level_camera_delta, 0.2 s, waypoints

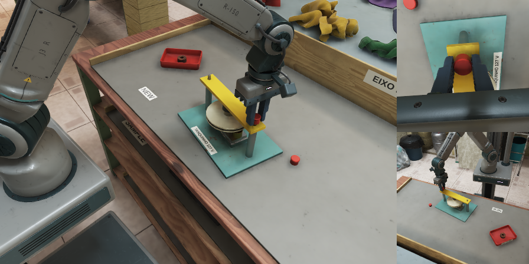R 143 499 556, 1 100 0, -88 1 -48, 23. Base. Camera 661, 0 70 71, 100 0 0

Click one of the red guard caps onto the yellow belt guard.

R500509500500500500477 B500500500
